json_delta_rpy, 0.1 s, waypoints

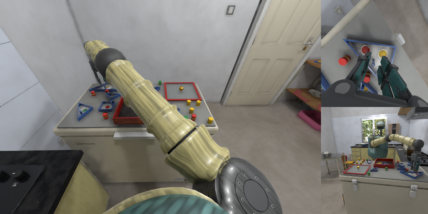R 1046 -303 940, 0 0 -100, -10 -100 0, 28. Base. Head -43 40. Camera 113 -58 1386, 57 -52 -64, -68 -74 0

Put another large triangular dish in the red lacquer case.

{"arm": {"position": {"x": -1.4, "y": -1.5, "z": -34.0}}, "base": {"forward": 0.5, "left": 0.0, "turn_left": 0.0}, "head": {"pan": 0.2, "tilt": 0.0}}
